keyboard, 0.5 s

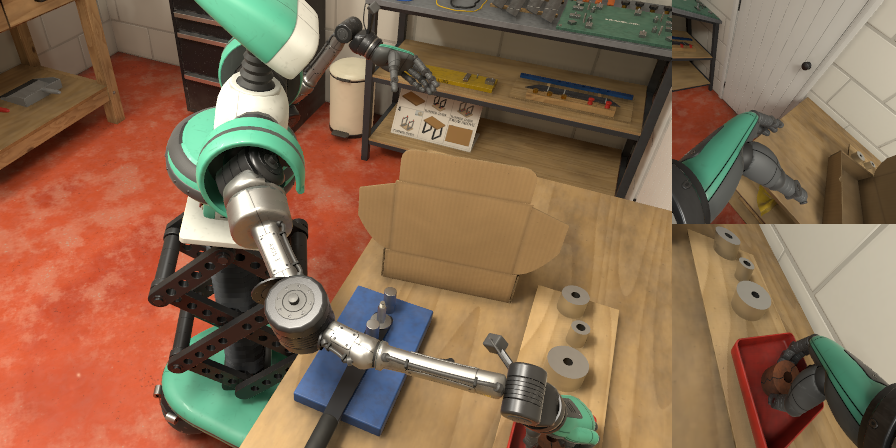R 349 853 482, 0 100 -1, 96 0 29, 43, tips 15 14 124, 24 72 126, 6 73 125, -10 43 56, -22 42 51. L 201 669 1308, 33 45 -83, -89 -14 -43, 96, tips 15 12 123, 21 -106 124, 4 -106 125, -13 -107 122, -28 -104 102. Base. Camera 891, 1 65 76, 100 -1 0

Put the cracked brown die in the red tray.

R> f1 z17 thumb 0 -9 0 index 0 12 0 middle 0 12 0 ring 0 -2 4
